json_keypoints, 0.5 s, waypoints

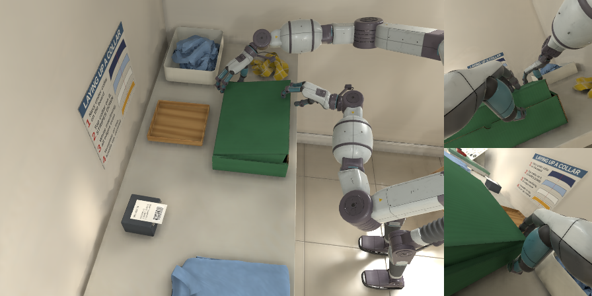R 915 -389 69, 26 23 -94, 69 63 34, 80, tips 21 8 153, 30 108 155, 6 108 154. L 639 -294 130, 64 -26 -73, -75 3 -67, 56, tips 20 -21 153, 30 -96 155, 5 -99 155. Base. Camera 787 871 1290, 8 -60 -80, -99 -13 0
{"right": {"points": [884.5, -416.8, 181.3, 880.5, -420.6, 51.4, 949.9, -357.3, 85.9], "thumb": [21.2, 7.5, 152.9], "index": [30.1, 107.6, 155.1], "middle": [5.5, 108.3, 154.4]}, "left": {"points": [562.4, -263.4, 216.6, 610.7, -293.2, 104.2, 667.3, -295.3, 154.9], "thumb": [20.4, -21.1, 153.1], "index": [30.3, -96.2, 154.6], "middle": [5.4, -98.8, 154.5]}, "base": [0.0, 0.0, 0.000]}

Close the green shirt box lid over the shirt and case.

{"right": {"points": [884.6, -416.6, 181.0, 880.7, -420.6, 51.1, 950.0, -357.1, 85.7], "thumb": [21.3, 7.5, 153.0], "index": [29.0, 107.1, 154.2], "middle": [5.6, 108.7, 154.4]}, "left": {"points": [556.7, -259.2, 168.4, 612.8, -270.9, 56.6, 665.1, -280.6, 108.6], "thumb": [20.9, -20.3, 153.2], "index": [30.2, -96.4, 154.6], "middle": [5.5, -93.1, 153.3]}, "base": [-0.2, 0.0, 0.000]}
